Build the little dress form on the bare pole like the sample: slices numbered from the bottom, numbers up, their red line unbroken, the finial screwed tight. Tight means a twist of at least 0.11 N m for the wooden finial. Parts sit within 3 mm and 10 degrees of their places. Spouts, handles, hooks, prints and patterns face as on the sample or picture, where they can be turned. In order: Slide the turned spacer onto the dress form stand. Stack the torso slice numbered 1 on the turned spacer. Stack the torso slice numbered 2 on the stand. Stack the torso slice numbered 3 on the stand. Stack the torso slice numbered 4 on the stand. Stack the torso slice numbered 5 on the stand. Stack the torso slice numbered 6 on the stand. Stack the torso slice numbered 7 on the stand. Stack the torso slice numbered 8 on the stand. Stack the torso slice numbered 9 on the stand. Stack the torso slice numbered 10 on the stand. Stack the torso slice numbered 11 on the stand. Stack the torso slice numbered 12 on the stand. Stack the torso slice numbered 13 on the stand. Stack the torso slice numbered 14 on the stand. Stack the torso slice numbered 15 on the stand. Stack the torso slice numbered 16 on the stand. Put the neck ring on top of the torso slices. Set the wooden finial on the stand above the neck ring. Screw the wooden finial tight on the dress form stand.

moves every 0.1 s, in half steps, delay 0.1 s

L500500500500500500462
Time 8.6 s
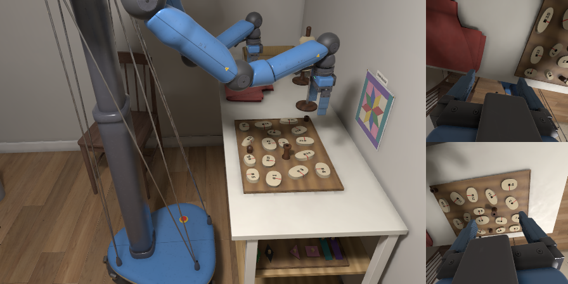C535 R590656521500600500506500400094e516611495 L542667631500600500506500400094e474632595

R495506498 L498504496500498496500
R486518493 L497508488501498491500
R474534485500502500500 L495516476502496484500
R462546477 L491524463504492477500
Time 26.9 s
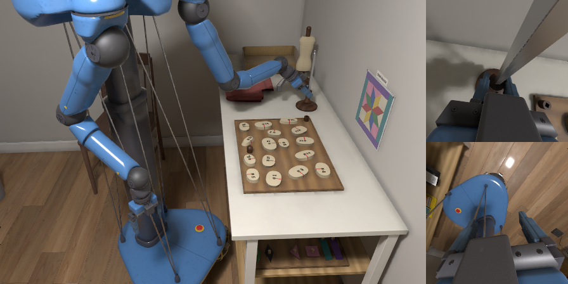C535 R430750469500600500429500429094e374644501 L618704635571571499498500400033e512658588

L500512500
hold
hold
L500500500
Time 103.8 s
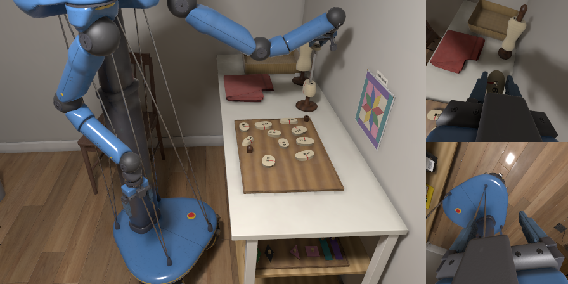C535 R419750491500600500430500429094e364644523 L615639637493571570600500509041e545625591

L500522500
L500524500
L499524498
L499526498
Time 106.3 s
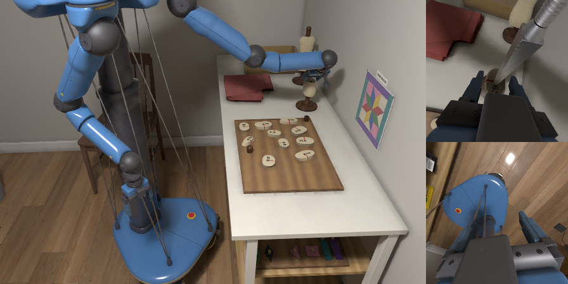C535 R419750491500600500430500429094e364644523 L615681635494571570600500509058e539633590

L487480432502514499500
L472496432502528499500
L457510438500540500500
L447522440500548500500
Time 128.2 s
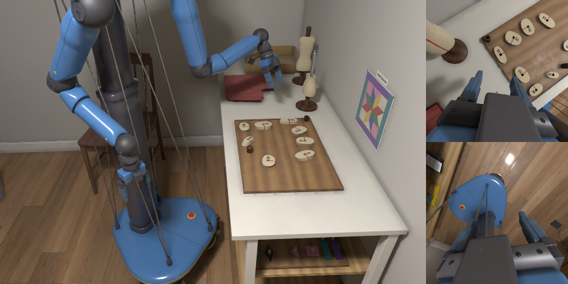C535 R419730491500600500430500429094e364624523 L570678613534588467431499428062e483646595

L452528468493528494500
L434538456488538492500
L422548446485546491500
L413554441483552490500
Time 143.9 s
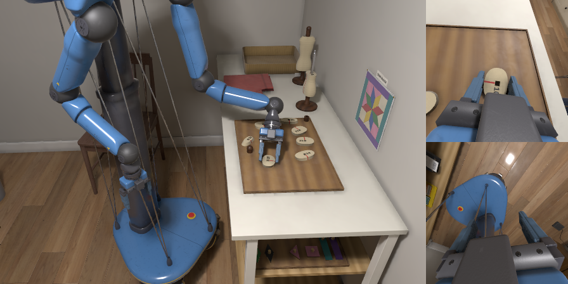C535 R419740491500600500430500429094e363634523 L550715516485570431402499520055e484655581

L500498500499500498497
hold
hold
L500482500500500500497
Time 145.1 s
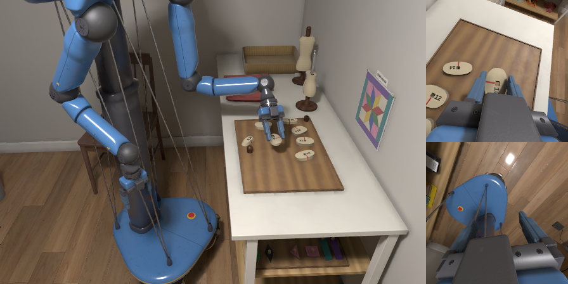C535 R419740491500600500430500429094e363634523 L559696531518571432403500474047e470657586

L539460564500442500500
L539460564500442500500
L537460565500442500500
L537460565500442500500
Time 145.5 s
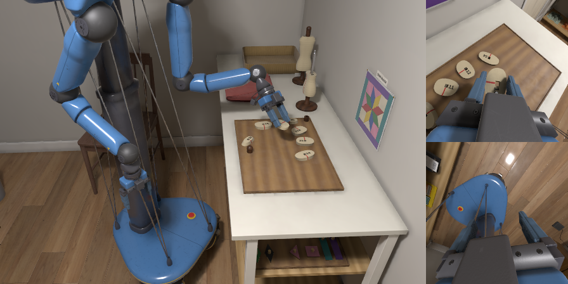C535 R419740491500600500430500429094e363634523 L568687545546571446424499435046e462657587

L537460565502442499500
L535462565502442499500
L535460565500442500500
L537460565500442500500
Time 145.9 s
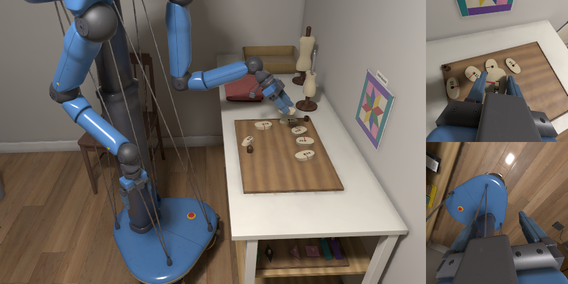C535 R419740491500600500430500429094e363634523 L576678560564571472460500408046e461657588

L536460567500440500500
L534460568500440500500
L534460566500442500500
L533460564500442500500
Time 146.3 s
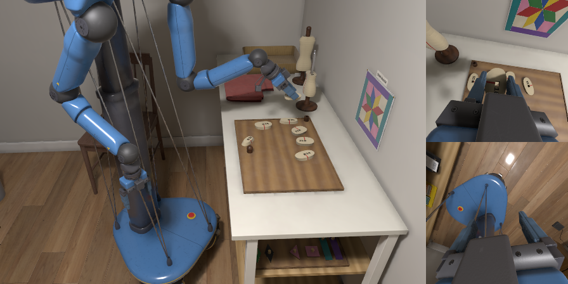C535 R419740491500600500430500429094e363634523 L584669575570571503504500400046e469657586

L534460566502442499500
L534460566502442499500
L531460565501440502500
L529460566501440502500
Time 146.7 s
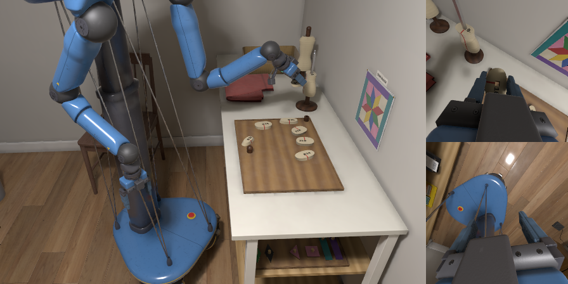C535 R419740491500600500430500429094e363634523 L591660589563570533546500411046e485656583

L532460567500442500500
L532460567500442500500
L530460568500442500500
L532460569500442500500
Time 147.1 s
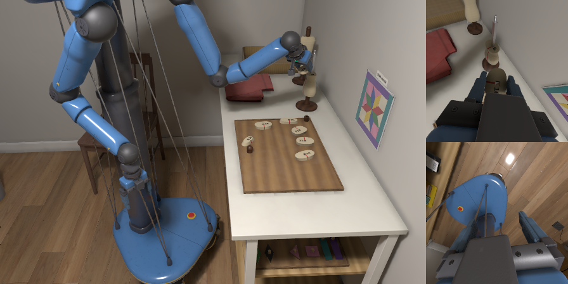C535 R419740491500600500430500429094e363634523 L598651604541571557581500441046e505649581

L534460573500444500500
L537462575500444500500
L539466579500446500500
L537474575500456500500
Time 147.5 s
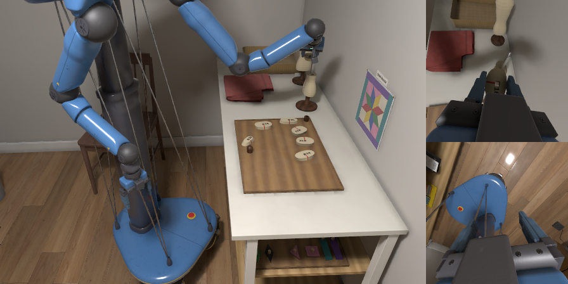C535 R419740491500600500430500429094e363634523 L606643620513571569598500482046e527636583

L534482568500470500500
L528490551500484500500
L517498532500492500500
L508500514
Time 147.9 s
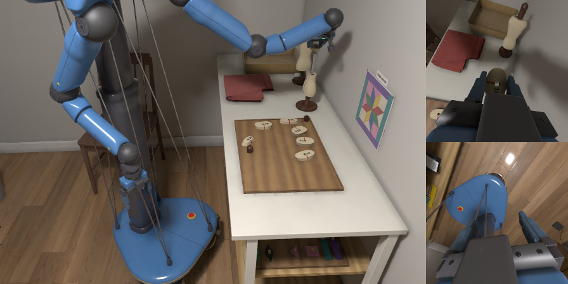C535 R419740491500600500430500429094e363634523 L614638635494571570600500508046e541621590

hold
hold
hold
L498510501
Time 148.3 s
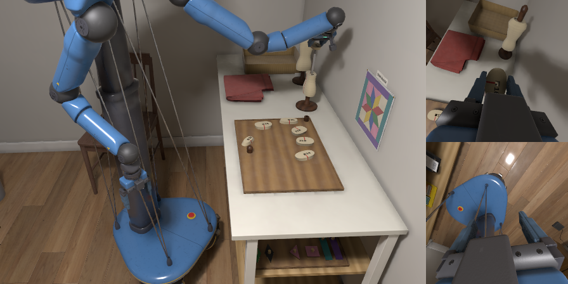C535 R419740491500600500430500429094e363634523 L615638637493571570600500509046e542619591

L499520503499502498500
L499522503
L498522501
L498522501
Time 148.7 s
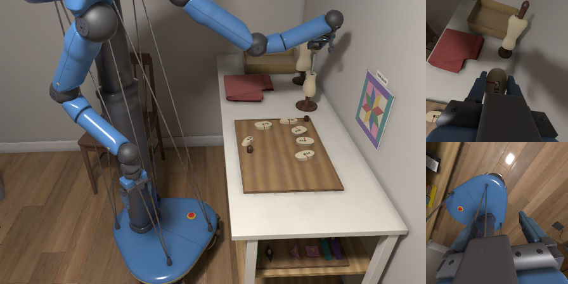C535 R419740491500600500430500429094e363634523 L614642637495571570600499508046e541621591

L500522500
L500524500
L499530498
L500546500500500500500
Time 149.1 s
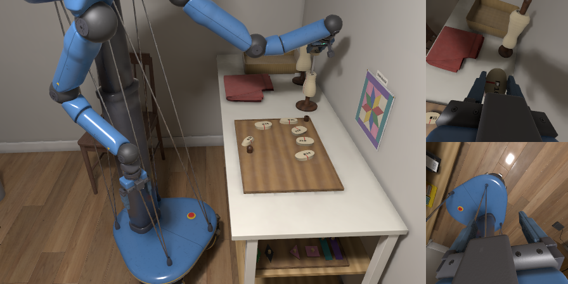C535 R419740491500600500430500429094e363634523 L614646637495571570600499508047e540622591

L501562502
L501582502498500501497
L502582504
R500498500 L500564500
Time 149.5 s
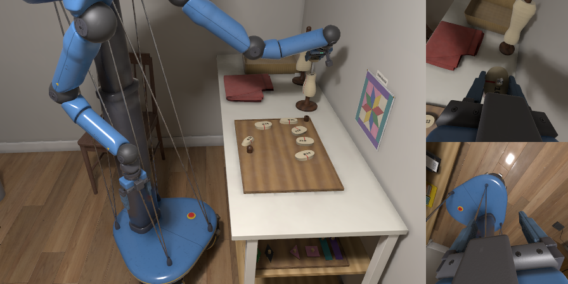C535 R419740491500600500430500429094e363634523 L614658637495570571600499508049e538624591

L498546501
L498532501
L498524501500500500513
L500514500
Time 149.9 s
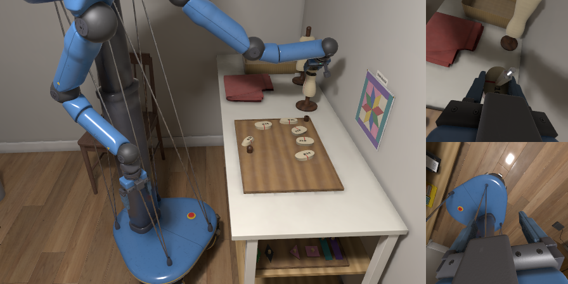C535 R418740491500600500430500429094e364634524 L614669637495571571600499508050e538625591

hold
hold
hold
hold
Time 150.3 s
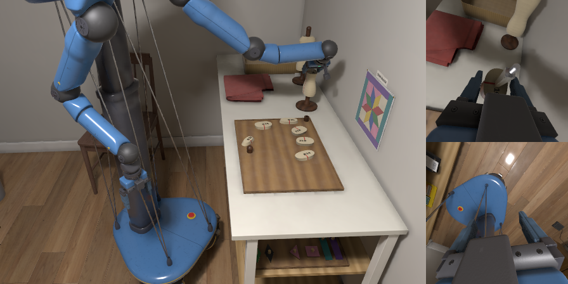C535 R419740491500600500430500429094e364634524 L614671637495571571600499508063e538625591

hold
hold
L503492486
L502482467
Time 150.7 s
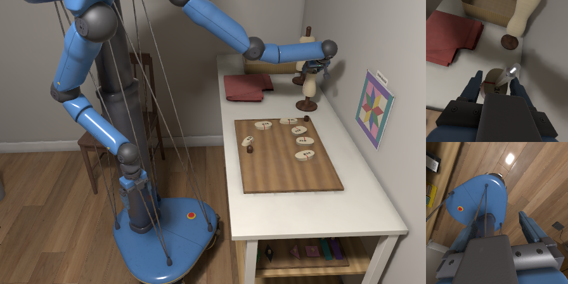C535 R419740491500600500430500429094e364634524 L614671637495571571600499508063e538625591

L497480441500508500500
L490490418500516500500
L477518406500532500500
L464546402500546500506
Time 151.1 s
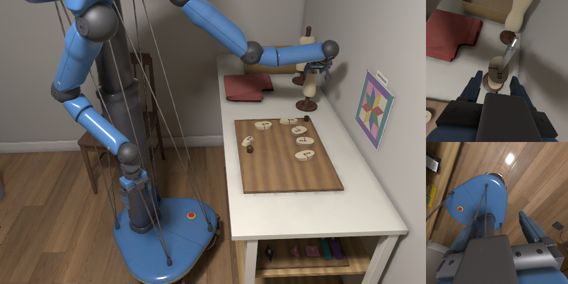C535 R419740491500600500430500429094e364634524 L614668625499571571600499502063e534629585

L456564403501554502500
L454570404501556502500
L455572406500556500500
L455572406500556500500
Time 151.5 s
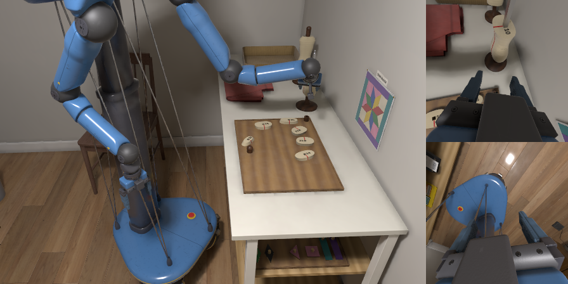C535 R419740491500600500430500429094e364634524 L605680603526571566593500464066e511646579

L455570406500554500500
L457566412500552500500
L463558425500546500500
L469546439498536501500
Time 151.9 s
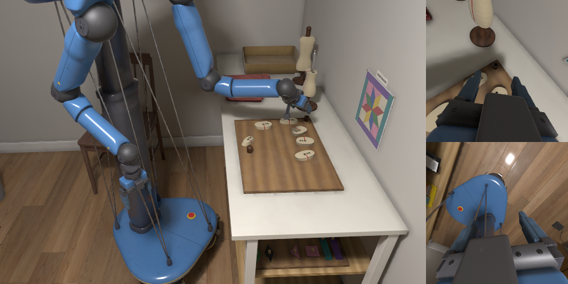C535 R419740491500600500430500429094e364634524 L595696582551570550570500429069e489654579

L479532454498526501500
L488522470500518500500
L494512485
hold
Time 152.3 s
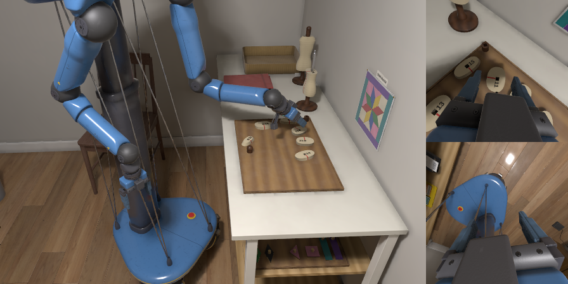C535 R419740491500600500430500429094e364634524 L589703572560571538553500415069e481656581

L500500500
hold
L501502502
L507508506
L515514509500500500497
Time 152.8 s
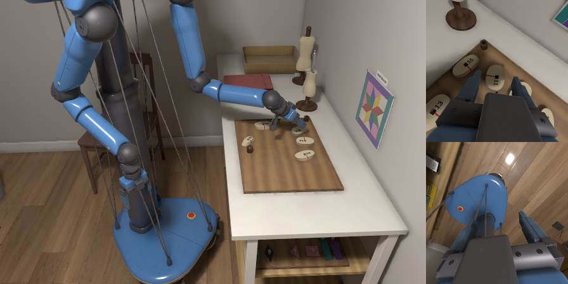C535 R419740491500600500430500429094e364634524 L589704571560571537553500415069e481656581

L521522513
L523530514
L517534510
L509530505500502500497
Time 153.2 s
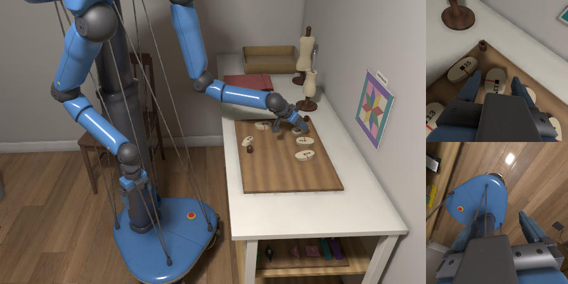C535 R419740491500600500430500429094e364634524 L593709574560571537553500415067e484655580

L501524502
L500516500500500500497
L500508500
L500502500500500500497
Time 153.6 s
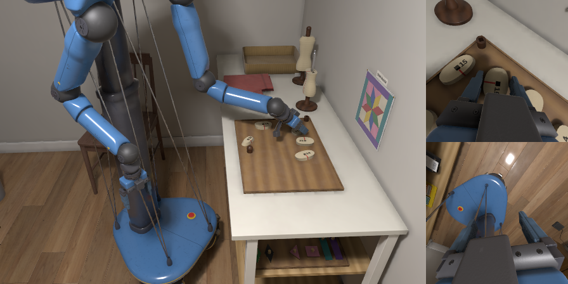C535 R419740491500600500430500429094e364634524 L595715575560571537552500415061e486655580

hold
L500500500500500500497
hold
L500500500500500500497
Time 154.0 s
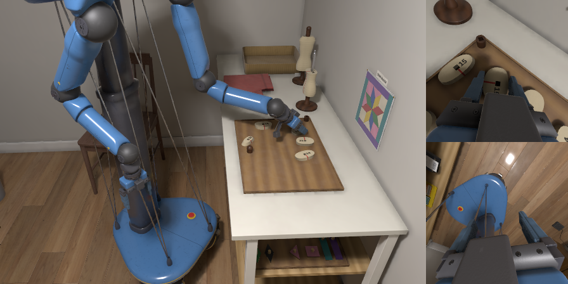C535 R419740491500600500430500429094e364634524 L595715575560571537552500415055e486655580

hold
hold
L498482501500500500497
L501462502500498500500
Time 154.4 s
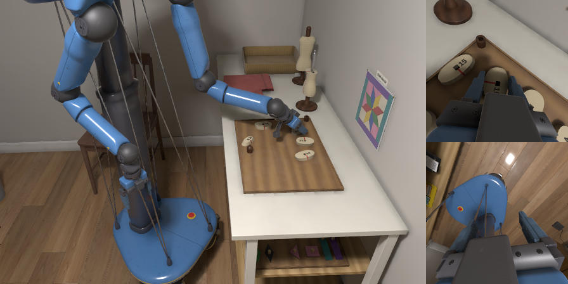C535 R419740491500600500430500429094e364634524 L595715575560571537552500415052e486655580

L507440512500492500500
L515424526500486500497
L526410541501476502500
L535402555503468501500
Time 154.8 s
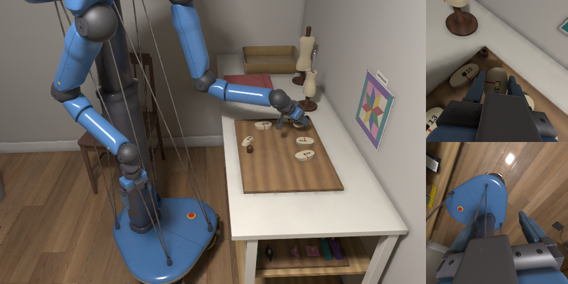C535 R419740491500600500430500429094e364634524 L596703578558571540557500418050e487655580

L537400563503464501500
L535400565503462501500
L534400568502460499497
L531402570502458499500
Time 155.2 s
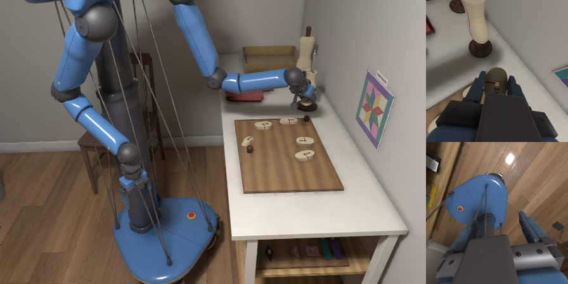C535 R419740491500600500430500429094e364634524 L604681591545571555576501436050e501651578

L523402573503456501500
L518404575501454502500
L511406575500450500500
L506408578499448498500
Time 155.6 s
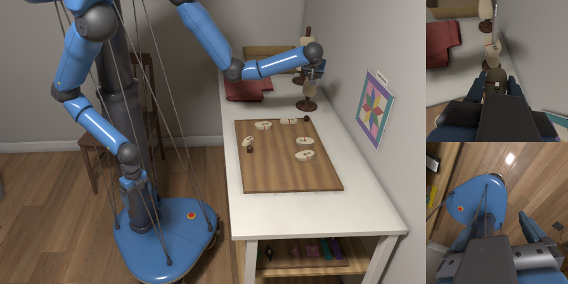C535 R419740491500600500430500429094e364634524 L609659607524570567593502465049e520641579

L504418585499452498500
L507432586499460498500
L511456580499472498500
L515476567500482500500
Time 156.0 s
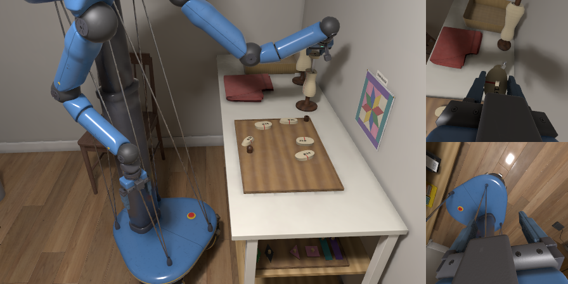C535 R419740491500600500430500429094e364634524 L611641625500571571600501500049e536627585

L516490550500492500500
L513498531
L506500515
hold
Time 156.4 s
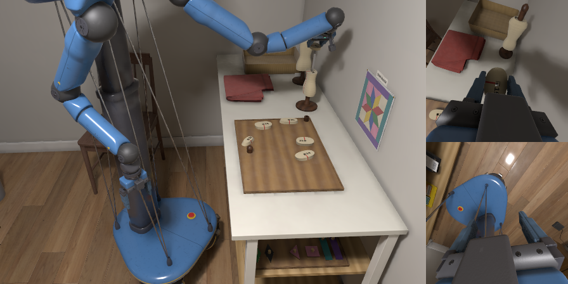C535 R419740491500600500430500429094e364634524 L614639637493571570600501508049e541620591

hold
hold
L499510498502498499500
L499518498
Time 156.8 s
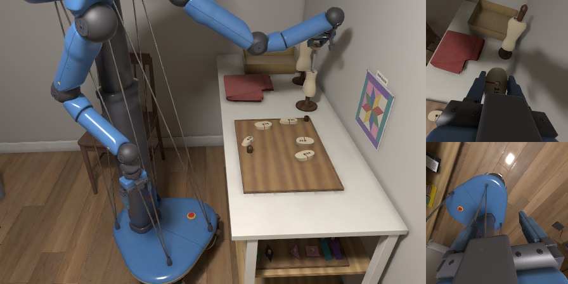C535 R419740491500600500430500429094e364634524 L614638637494571570600500508049e542620591

L499522498
L499522498
L498522501
L498522501
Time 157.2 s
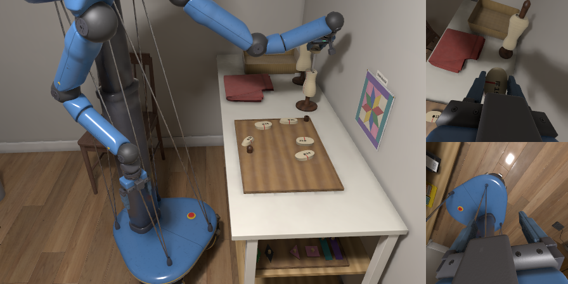C535 R419740491500600500430500429094e364634524 L614643637493570571600500509049e541621591

L500522500
L500524500
L498538501
L500546500
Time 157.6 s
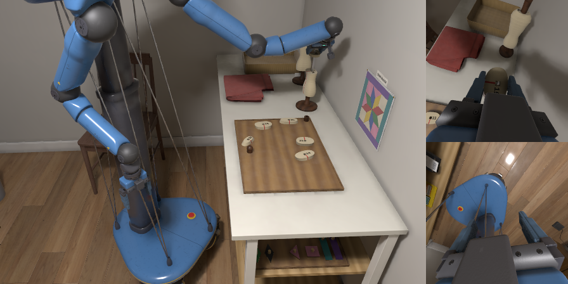C535 R419740491500600500430500429094e364634524 L614648637494570571600500509050e540622591

L500556500499500498508
L497562499
L498556501
L500544500500500500508
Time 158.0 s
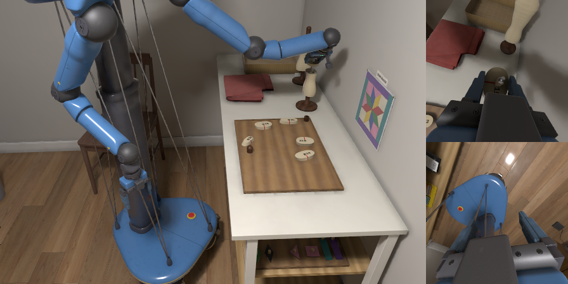C535 R419740491500600500430500429094e364634524 L614660637494570571600499509052e538624591

L500530500
L500518500498500501513
L500508500
hold
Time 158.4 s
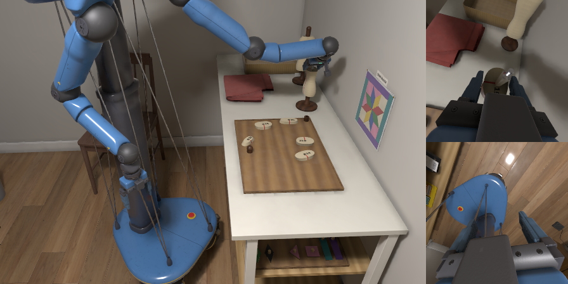C535 R419740491500600500430500429094e364634524 L614668637494571570600500509066e538624591

hold
hold
hold
L501490482
L501480465500502500500
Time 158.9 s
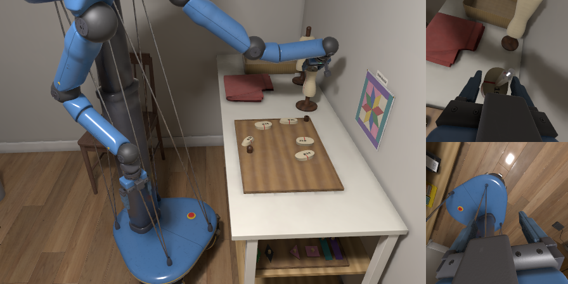C535 R419740491500600500430500429094e364634524 L614668637494571570600500509066e538624591

L496474452498508501500
L486476445494516500500
L472488458487528501500
L456500477484540502504
